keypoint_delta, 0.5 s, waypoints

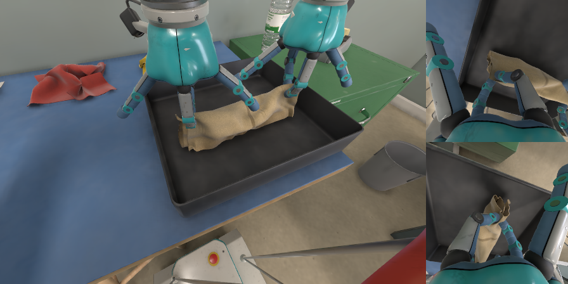R 141 175 269, 0 100 0, -6 0 -100, 1, tips 0 -3 120, 98 0 106, 0 11 123, -98 0 107. L -34 173 189, 0 100 1, -9 -1 100, 0, tips 0 4 120, 98 0 107, 0 -10 122, -97 0 107. Base. Head -26 52. Camera 251, 0 78 62, 100 0 0

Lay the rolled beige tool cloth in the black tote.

R507509485500500496501500505t500511492i500500500m500483489r499500499 L506509484t500489493i501500499m500515490r500500499 B500500500
